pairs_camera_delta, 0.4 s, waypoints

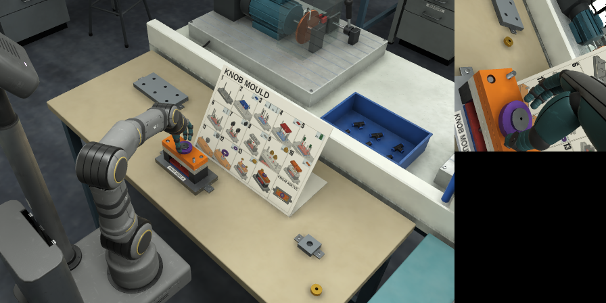R -133 -27 1467, 8 74 67, 29 -66 70, 48, tips 13 5 104, 18 66 105, 3 66 105. Base. Camera 1151, 0 -70 -71

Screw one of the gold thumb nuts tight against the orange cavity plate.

position x=+0 y=-48 z=+32 rotation rx=-0.1 ry=-0.3 rz=+0.0 grip=+12 thumb thumb_x=+0 thumb_y=-2 thumb_z=+0 index index_x=+0 index_y=+9 index_z=+0 middle middle_x=+0 middle_y=+9 middle_z=+0 | base forward=+0 left=+0 turn_left=+0.0
